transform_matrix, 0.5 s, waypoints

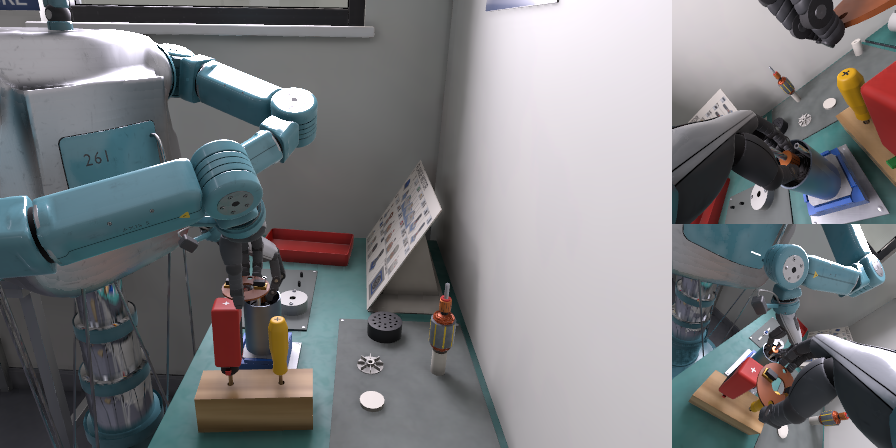R 442 -76 267, -1 1 -100, -39 92 1, 65, tips 15 8 125, 24 87 126, 7 87 126. L 369 61 161, 3 3 -100, -79 -61 -4, 13, tips 15 -32 124, 24 -61 125, 7 -60 125. Base. Camera 832 -574 619, -40 83 -38, 90 44 1
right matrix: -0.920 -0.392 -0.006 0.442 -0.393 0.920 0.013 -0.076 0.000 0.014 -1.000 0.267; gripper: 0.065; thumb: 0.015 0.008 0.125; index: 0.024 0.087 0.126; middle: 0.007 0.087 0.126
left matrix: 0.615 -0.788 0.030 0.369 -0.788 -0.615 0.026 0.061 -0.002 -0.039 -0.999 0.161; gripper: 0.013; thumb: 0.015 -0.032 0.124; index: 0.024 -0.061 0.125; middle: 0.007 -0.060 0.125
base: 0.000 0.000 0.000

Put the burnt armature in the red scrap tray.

right matrix: -0.920 -0.392 -0.006 0.442 -0.392 0.920 0.013 -0.076 0.000 0.014 -1.000 0.267; gripper: 0.050; thumb: 0.016 0.019 0.124; index: 0.023 0.081 0.126; middle: 0.007 0.082 0.125
left matrix: 0.615 -0.788 0.030 0.369 -0.788 -0.615 0.026 0.061 -0.002 -0.039 -0.999 0.177; gripper: 0.000; thumb: 0.018 -0.058 0.114; index: 0.021 -0.046 0.120; middle: 0.005 -0.047 0.120
